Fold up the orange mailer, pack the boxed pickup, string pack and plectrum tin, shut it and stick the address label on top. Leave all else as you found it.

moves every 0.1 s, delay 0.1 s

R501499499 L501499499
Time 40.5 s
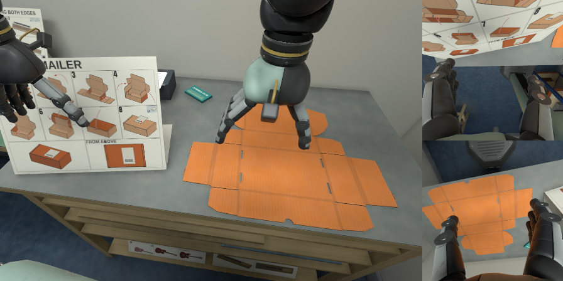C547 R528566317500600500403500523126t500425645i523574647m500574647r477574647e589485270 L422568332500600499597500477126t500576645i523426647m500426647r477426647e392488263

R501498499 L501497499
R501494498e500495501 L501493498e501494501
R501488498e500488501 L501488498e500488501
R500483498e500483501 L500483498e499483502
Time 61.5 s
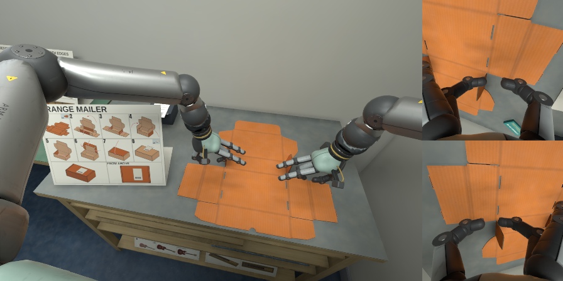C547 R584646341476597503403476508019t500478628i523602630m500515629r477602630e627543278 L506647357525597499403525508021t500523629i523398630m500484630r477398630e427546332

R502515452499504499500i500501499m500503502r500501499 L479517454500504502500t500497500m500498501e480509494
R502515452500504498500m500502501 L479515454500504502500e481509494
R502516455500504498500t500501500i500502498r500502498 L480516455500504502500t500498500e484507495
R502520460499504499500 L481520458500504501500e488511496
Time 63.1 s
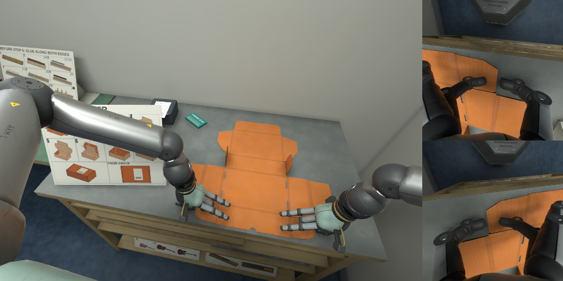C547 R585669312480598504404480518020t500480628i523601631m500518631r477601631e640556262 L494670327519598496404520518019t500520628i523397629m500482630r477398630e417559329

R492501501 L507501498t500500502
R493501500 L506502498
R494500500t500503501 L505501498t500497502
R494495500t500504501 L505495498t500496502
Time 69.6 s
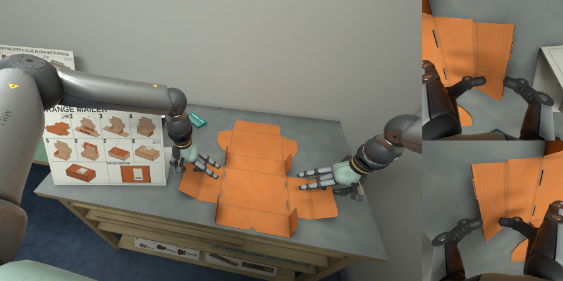C547 R603655340481598504404481518025t500475631i523600632m500517631r477603629e633550273 L486659361509600496402510518029t500528633i523399631m500481631r477399631e424549332

R467501505500499504500t500510497 L535499492497501489500t500484494
R470506504500500506500t500504501 L532507492496501488500t500489497
R472507504500500505500t500500504 L528508493498500492500t500496502e507509502
R472507503t500496506 L527507493499500496500t500501504
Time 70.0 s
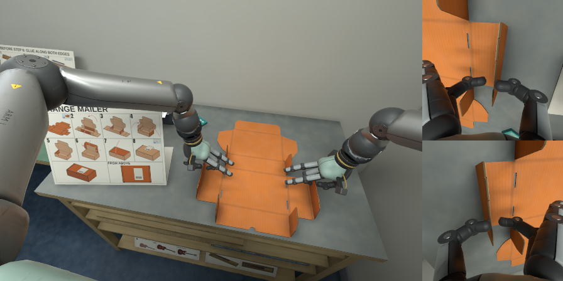C547 R591653343477597505404476518011t500489622i523600632m500518631r477603629e631550276 L500655358522597494404522518012t500511622i523399631m500482631r477399631e425551332

R474508502t500495505 L524506494t500503504
R482508501t500494503 L516508494t500504504
R502503498500500499500t500494503 L497504498501500500500t500505504
R522499495500500498500t500495502 L477500503501500502500t500505503
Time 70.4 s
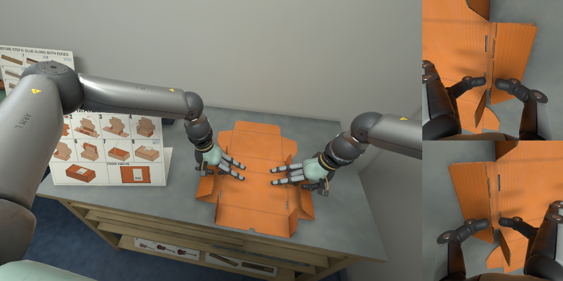C547 R580657344475597504405474517015t500485628i523600632m500518631r477603629e627554280 L509660356525597493405526518014t500513627i523399631m500482631r477399631e431554333

R530507493500500497500t500496501e505499495 L469507505501500505500t500506503
R527519493500500497500t500497501e502506499 L472519504501500508500t500505502
R517526496500500498500t500498500e497511504 L483526503t500504501
R507526499500500499500e494514505 L494526501501500502500
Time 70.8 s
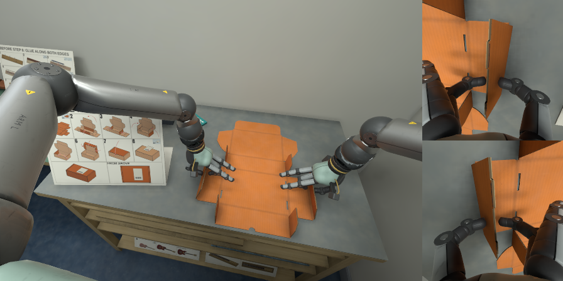C547 R591661342479598504404478517020t500480630i523600632m500518631r477603629e629553278 L499664358518598494403518518020t500519630i523399631m500482631r477399631e428554333

R496516500t500500499 L502517499
R490505500t500501499 L508505497500500499500t500500499
R490500500t500501500 L509502496499500498500
R492500500t500502500 L508502497499500498500t500498500
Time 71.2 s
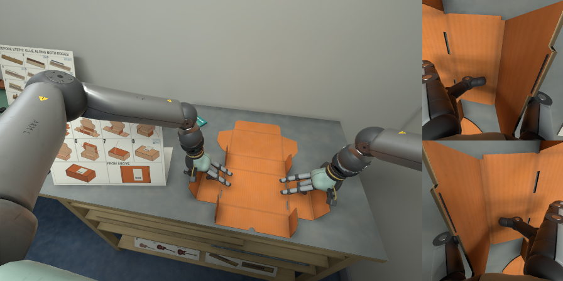C547 R592668342480598504404479517022t500478629i523600632m500518631r477603629e627557279 L498670358516599495403517518022t500522629i523399631m500482631r477399631e431558333

R494501500t500503500
R494500500t500504500 L505500497t500496501
R494493500t500505500 L505494497
R493485500 L506486497t500495501
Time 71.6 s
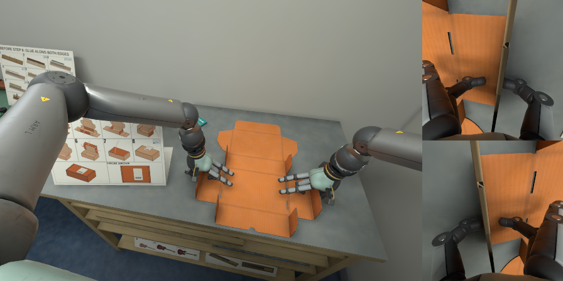C547 R591668342480598504404480518023t500477629i523600632m500518631r477603629e627557280 L499670358517598494403517518023t500523628i523399631m500482631r477399631e431558333

R489475501t500507499 L510475496500500498500t500493500e501486501
R484468501t500508498 L515468495500500497500t500492498e502484502
R475468503t500510497 L523468494t500490497e509486503
R474474504t500511496 L525474493t500488495e514487504
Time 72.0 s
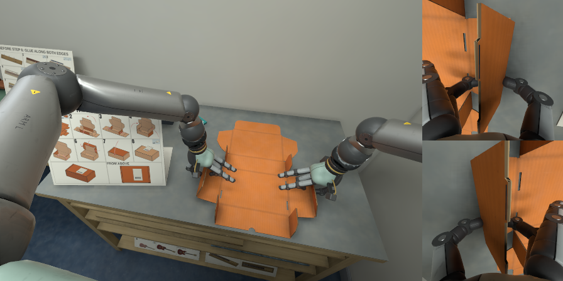C547 R588659342480598504404480518025t500475632i523600632m500518631r477603629e628552278 L501662357518598494403519517027t500526633i523399631m500482631r477399631e429553333

R494483500t500512496 L506482497t500487495e501491500
R520488495499499500500t500510497 L481488502500501501500t500487495
R524475495499500497500t500506497 L476475504501500504500
R513458496499500494500t500503498 L486458501501500505500
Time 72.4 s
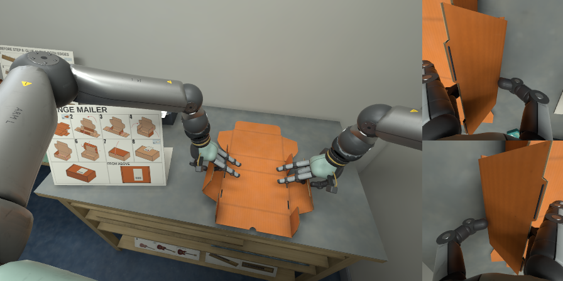C547 R588651342480598503404480517015t500484628i523600632m500518631r477603629e628548277 L502654357518598494403519518017t500516628i523399630m500482631r477399631e428548332

R502451498499500492500t500500499 L496452497501500506500t500499499
R496455499499500492500t500496501e488472507 L502455497501500507500t500504501e515470499
R496473500t500494502 L503473499t500507502
R498491500t500494502 L502491500
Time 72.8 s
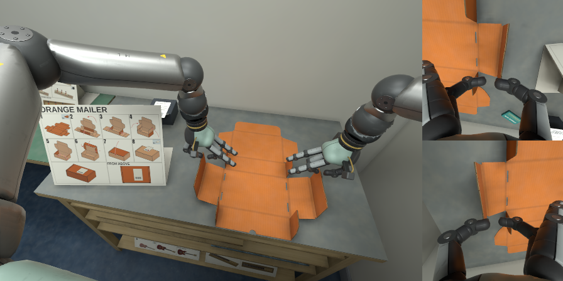C547 R591632342490599503402490517014t500486627i523600632m500518631r477603629e628537277 L499635358510599496402510518013t500513627i523399630m500482631r477399631e429536332

hold
Lt500503501
L499499498
hold
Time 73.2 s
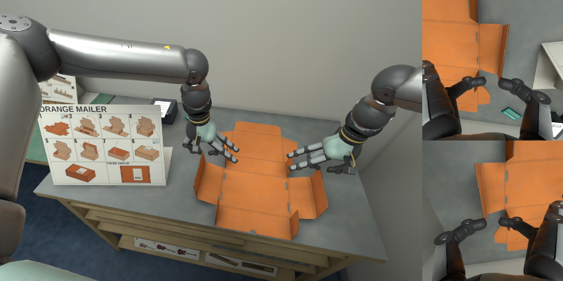C547 R590630342491600502402491518019t500481629i523600632m500518631r477603629e627535277 L500632358508600496402509518019t500519628i523399630m500482631r477399631e430534331

hold
R500499497
R500499498
hold
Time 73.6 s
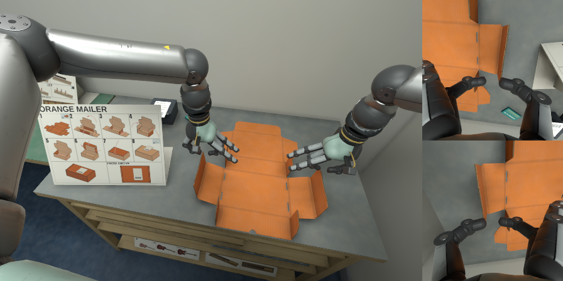C547 R590630342491600502402491518019t500480629i523600632m500518631r477603629e627535277 L500632358508600496402509518020t500520629i523399630m500482631r477399631e430534331

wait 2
Lt500502503i500499499m500498502r500499499
Lt500513512i500506505m500487511r500506505
Lt500531518i500515510m500466517r500515510
Lt500545514i500522513m500457514r500522513
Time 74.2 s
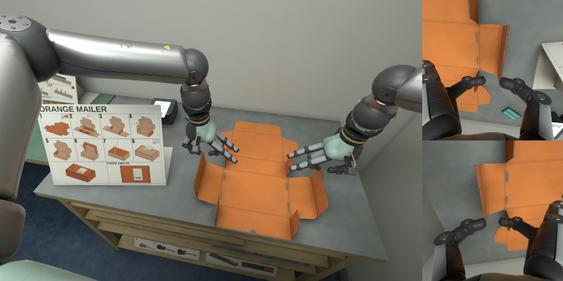C547 R590630342491600502402491518019t500480629i523600632m500518631r477603629e627535277 L500632357508600496402509518026t500523632i523400632m500478634r477400632e430534331

Lt500544505i500517509m500462505
Lt500528500m500478500r500509504
Lt500516497i500506502m500488498r500506502
Lm500493498
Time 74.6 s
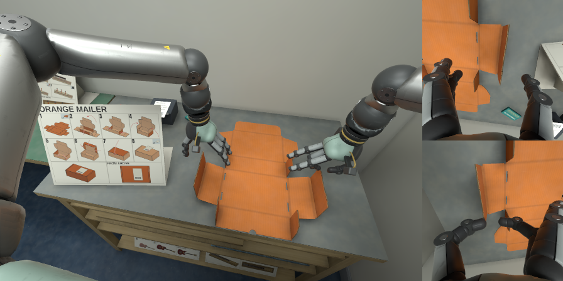C547 R590630342491600502402491518019t500480629i523600632m500518631r477603629e627535277 L500632357508600496402509518118t500569647i523422645m500433648r477422645e430534331

Lt500503499m500496499
R497501509500500499500t500498500m500502500 L507499496501509501500t500494500i500505501m500503500r500505501
R492504527499500497500 L521499491502526502500t500489500i500508500m500508500r500507500
R488508539499500497500m500502500 L532500488502538503500i500510500m500511500r500510500
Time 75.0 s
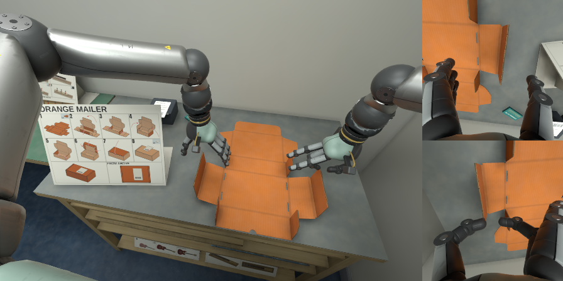C547 R590630344492600502402491518020t500480629i523600632m500518631r477603629e626535278 L501632357508600496403508524126t500574645i523427647m500427647r477427647e432534332

R486512543500500497500 L535500487502541504500t500498499i500504499m500504499r500505499
R487516540500500496500 L534500486502541504500t500500499i500503500m500503500r500504500e547489499
R485518537500500496500 L533501486502541503500i500503500m500501500r500503500e545489496
R486520532501500497500 L532507488502540502500t500498500i500503500r500502500e543496495
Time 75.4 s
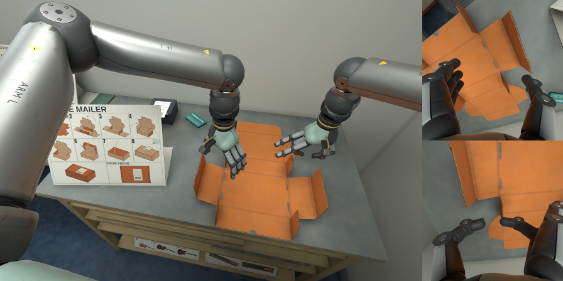C547 R585636361496600500402496518023t500479629i523600632m500520631r477603629e608539293 L515633352500600497434503575111t500566645i523435647m500437647r477436647e450530332

R489523523501500497500 L529516492502539501500t500496501i500503500m500504500r500503500e539503495
R493525514 L527524494501538500500t500499500i500501500m500501500r500501500
R497527506 L524528495500535500500t500497501i500501500m500501500r500501500
R500529500 L520531496500529500500t500500499i500499500m500499500r500499500
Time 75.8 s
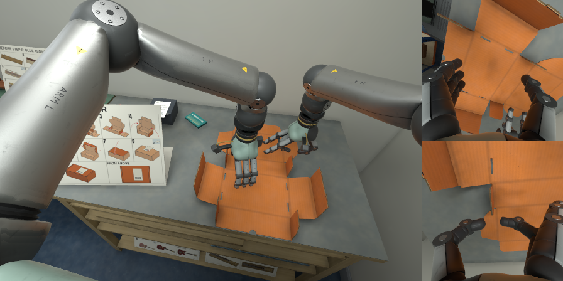C547 R580646373500600500402500518023t500479629i523600632m500520631r477603629e591549303 L529639348497600500488500599106t500564645i523439647m500439647r477439647e468530330

R500528498 L512534497500518500500m500499500
R500520498 L505535498500508499500t500501500
R498509498 L500536499
L498533499e504530502
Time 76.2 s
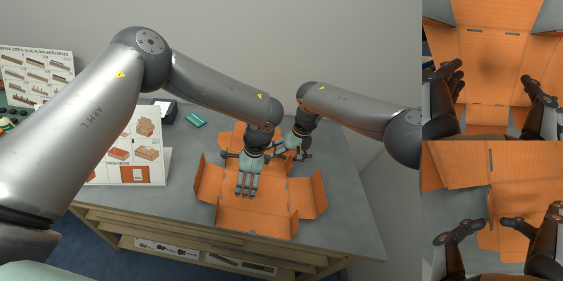C547 R580658373500600500402500518023t500479629i523600632m500520631r477603629e586557304 L535655347497600500518501598107t500563645i523438647m500438647r477438647e477539329

L499528499501500500500e504527502
L499522499e505521500
L500517499
L499516498r500502501
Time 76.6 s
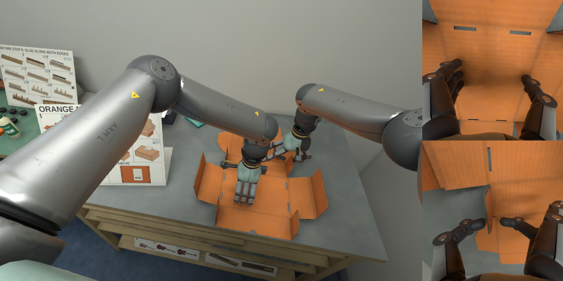C547 R580658373500600500402500518023t500479629i523600632m500520631r477603629e587557304 L535666348498600500519501598109t500564645i523438647m500438646r477436646e479549329

L499517498i500501500r500503501
Lr500504501
Lm500502501
Lr500505502
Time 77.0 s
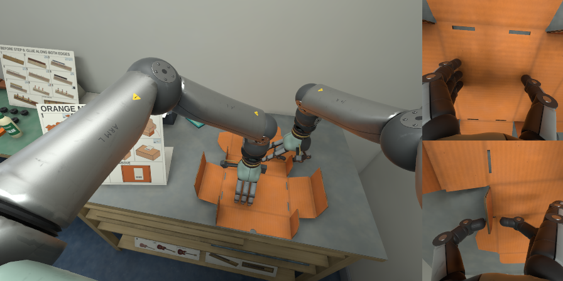C547 R580658374500600500402500518023t500479629i523600632m500520631r477603629e587558305 L536667349498600500519500598109t500564645i523437646m500437646r477435646e479550331

R501500500 Lr500506502
Lm500503501r500507502
R502500501 Li500503501m500503502
R503501502 Lm500504502r500508503
hold
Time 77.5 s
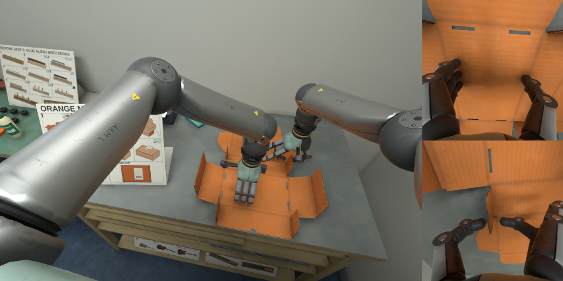C547 R581658374500600500402500518023t500479629i523600632m500520631r477603629e587558305 L536666349499600500519500598109t500564645i523437646m500436646r477435646e479550331

Li500503501r500509503
hold
Lm500505501r500510502
Rt500504500i500503497m500497500
Rt500506500m500495500 Li500503500r500511502
Rm500495500 Lm500505502
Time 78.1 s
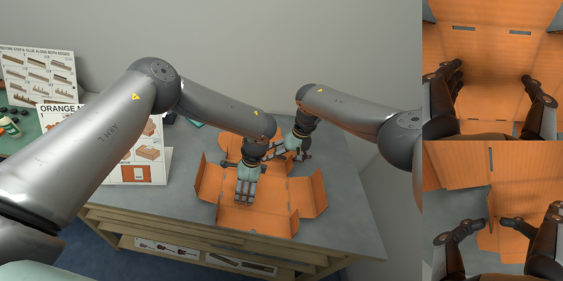C547 R581658375500600500402500518021t500480629i523600632m500519631r477603629e586558305 L536666349499600499519501598109t500564645i523438647m500437646r477436646e479550331

Rm500495500 Li500503501r500511503
Rt500503500m500495500 Lr500512503
Rm500495500 Lt500499500m500505502
Rt500503500m500495500
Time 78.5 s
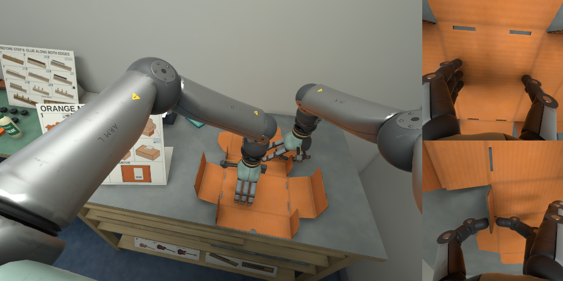C547 R581658375500600500402500518010t500485629i523599632m500513631r477603629e586558305 L536666349498600499519501598109t500564645i523438647m500437646r477436646e479550331

Rt500504500m500495500 Lr500513503
Rt500504500m500495500 Lt500498501
Rt500504500m500495500
Rt500504500 Lr500514503
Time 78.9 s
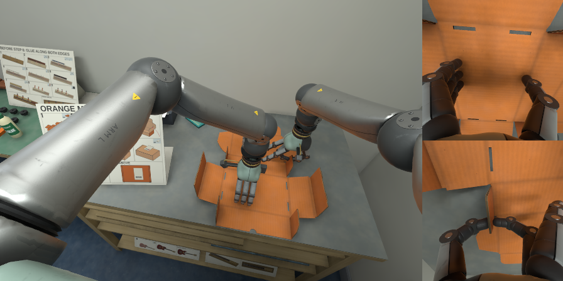C547 R581658375500600500402500518001t500488629i523599632m500507631r477603629e586558305 L536666349498600499519501598109t500565644i523438647m500438647r477436646e479550331

Rt500501498i500503497m500496497r500499501 Lm500506502
Rt500503497i500500499m500493495r500494505 Lr500515503
Rt500506495i500497503m500489492 Lt500497502i500501501
R500498498t500506496i500495504r500494505 Li500501500
R499492492501500500500t500507496i500495504m500489493r500494505
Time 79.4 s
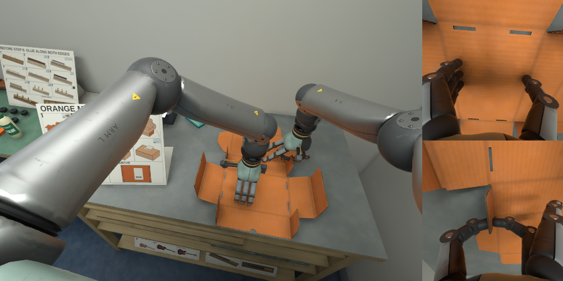C547 R581658374500600500402500518000t500489628i523596635m500506630r477598633e586558305 L536666349498600499519501598109t500565645i523439647m500438647r477436646e479550331

R499488487502500500500i500495504r500494505 Lr500516503
R498487485502500500500i500496503r500493505e526481491 Lr500516502
R498489483502500499500i500497502r500493504 Lt500497501
R497491483502500499500 Lt500496501r500517502
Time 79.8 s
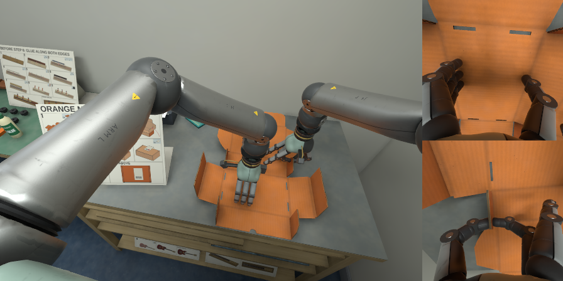C547 R580654369501600503402500518000t500490629i523591639m500506631r477591639e596553302 L535667349498600499519501598109t500564645i523439647m500438647r477436646e479550331

R497493482502500500500r500495503
R497496482i500499501r500493504 Li500500499
R497498482501500500500 Li500499500
R497500482502500500500 Li500499500
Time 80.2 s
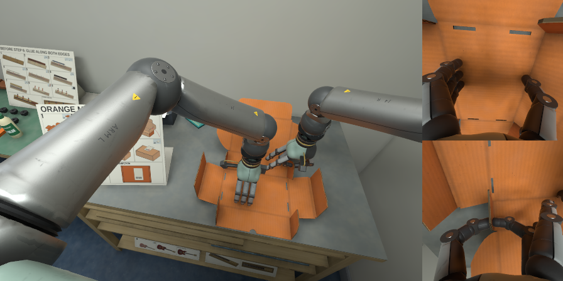C547 R578652362501600507402500518000t500490629i523589640m500506631r477583643e606549297 L535667349498600499519501598109t500564645i523439646m500438647r477437646e479550331

R497503481502500500500
R497507479 Lr500517503
R497511478501500499500 Lm500507501
R497515479502500499500t500506496i500501499r500498501 Lt500496501
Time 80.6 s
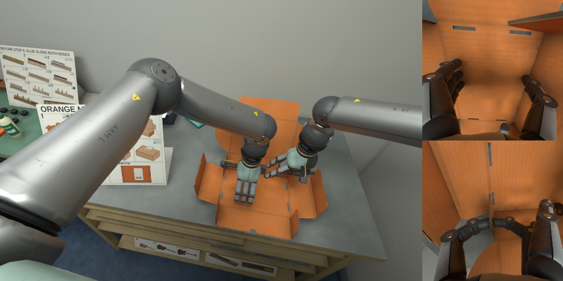C547 R577654354502599510402500518000t500490629i523587641m500506630r477581644e612549293 L536667349499600499519501598109t500564645i523438647m500438647r477437646e479550331

R498515482502500500500
Lr500517503
Lt500495501r500517503
Lt500494502
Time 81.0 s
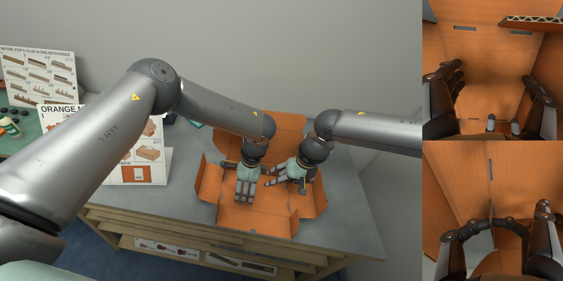C547 R576657349502599513402499518000t500490628i523584643m500505630r477579645e617551291 L536667349499600499519501598109t500565645i523438647m500438646r477438646e479550331

hold
Rt500503498i500503498m500494497
Rt500501500i500501500m500499500 Lm500506502
Rt500499500m500501500 Lt500494501
Lr500516504
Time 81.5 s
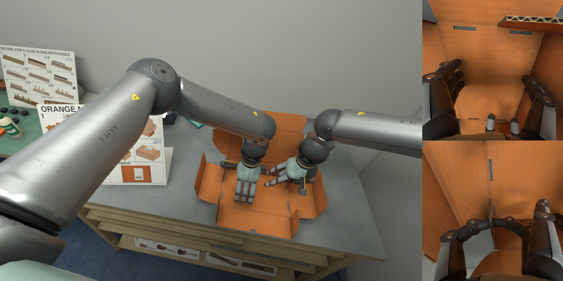C547 R576657349502599513402500518000t500489628i523584643m500506630r477579645e617551291 L536667349499600499519501598108t500565645i523438647m500438646r477438646e479550331

Rt500499500m500501500 Lt500493501m500506502
R500502500t500498500i500499501 L499517498r500517504
Rt500495500i500503498m500506500r500504498
Rt500491500i500510493m500510500r500513492 Lr500518503
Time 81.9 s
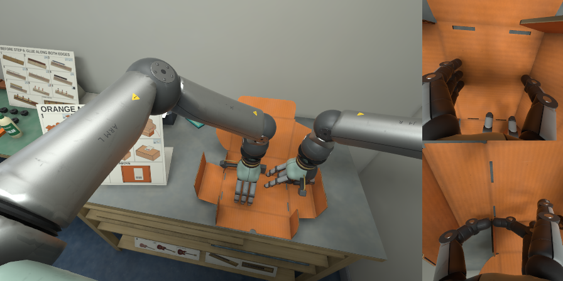C547 R576658348502599512402500518002t500488629i523585643m500507631r477579645e616551291 L536667349499600499519501598108t500563645i523438647m500437647r477437647e479550331

Rt500489501i500514490m500512500r500517489
Rt500493500i500513491r500516489
Rt500497500i500507494r500511492 Lm500508501r500519503
Ri500505496r500508494
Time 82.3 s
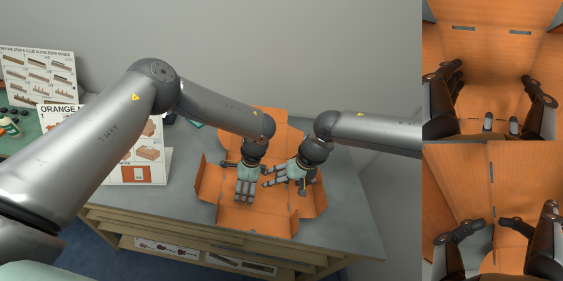C547 R576658348502599512402500518022t500479629i523595636m500518631r477594636e616551291 L536667349499600499519501598109t500564645i523438647m500437647r477437647e479550331

Ri500506495 Lt500494502
hold
R501491500
R501471501e501479498
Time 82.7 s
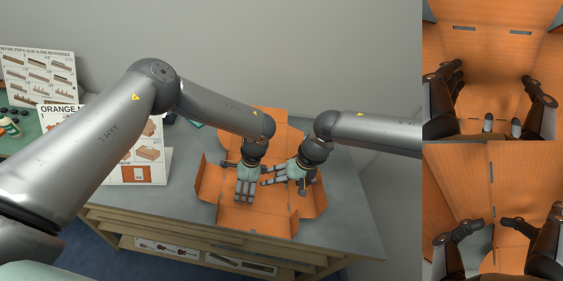C547 R576658348502599512402500518024t500478629i523601630m500520631r477602629e616551291 L536667349499600499519501598108t500564645i523438647m500438647r477438647e479550331

R500458499i500501499e502473496 Lr500519503
R499458494499500500500
R498469486498500500500
R495485473497500500500
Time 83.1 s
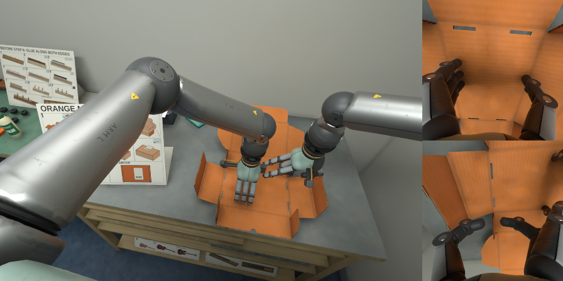C547 R576642347502599512402500518024t500478629i523602630m500520631r477602629e619541288 L536666349499600499519501598108t500564645i523438647m500439647r477438647e479550331

R493499461496500501500 Lt500493502
R492504455495500501500 Lm500506502
R492507454495500501500e511501490
R492508453495500501500e509501491 Lt500492502
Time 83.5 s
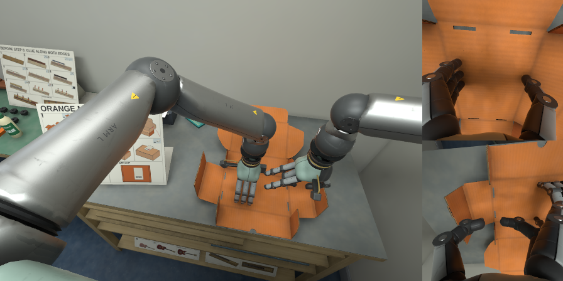C547 R573639331501600507402500518024t500478629i523601630m500520631r477602629e624539283 L536666349499600499519501598108t500564645i523438647m500439647r477438647e479550331

R492509456496500501500
R494513464496501501500 Lm500506501
R496518475 Lt500492501
R498526488498500500500 Lm500505501
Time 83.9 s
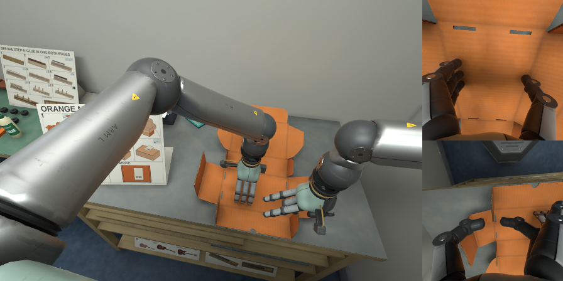C547 R570643312500600502402500518024t500478629i523601630m500520631r477602629e628542280 L536667350499600499519501598108t500564645i523438647m500438647r477438647e479550331

R499530497
R500531501
R501525501e497512504
R501513500 Lt500492502r500520503
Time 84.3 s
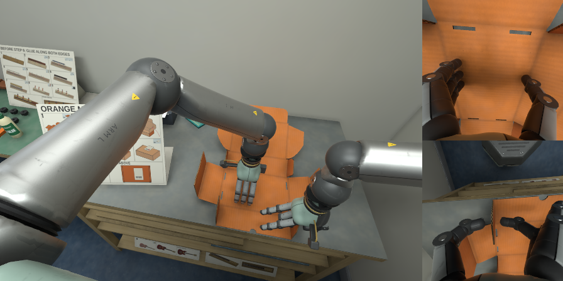C547 R569656308500600500402500518024t500478629i523601630m500520631r477602629e627550281 L536667349499600499519501598108t500564645i523438647m500438647r477437646e479550331

hold
hold
R500500501
hold
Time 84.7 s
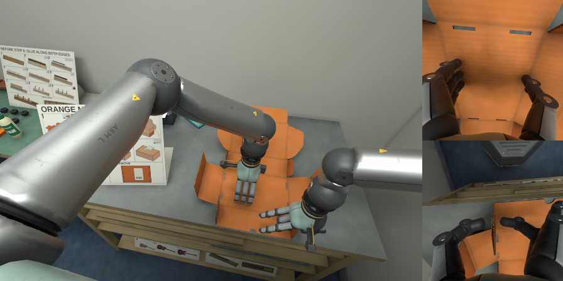C547 R569659308500600500402500518024t500478629i523601630m500520631r477602629e627551282 L536667349499600499519501598108t500564645i523438647m500438647r477437646e479551331

Lr500521503
R499501502
hold
R499500501
hold
Lt500492503
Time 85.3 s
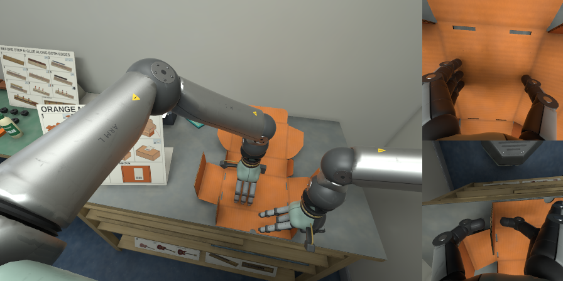C547 R569659309500600500402500518024t500478629i523601630m500520631r477602629e626551282 L536667349499600499519501598108t500564645i523438647m500438647r477437646e479551331

hold
R499499501
R498498501t500501500m500499500 Lt500491502r500521503
Rt500505500m500495500
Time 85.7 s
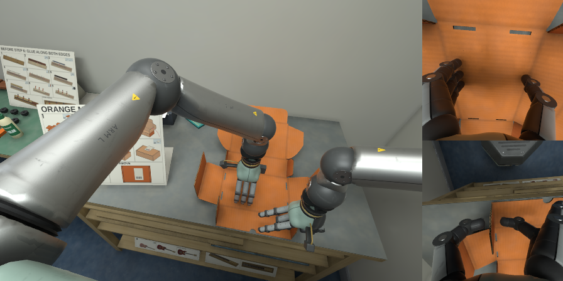C547 R568659309500600500402500518024t500478629i523601630m500520631r477602629e626551283 L536667349499600499519501598108t500564645i523438647m500438647r477438646e479550331

hold
R500500500m500495500 Lm500505502r500522503
Rt500503500m500495500
Rt500503500m500495500
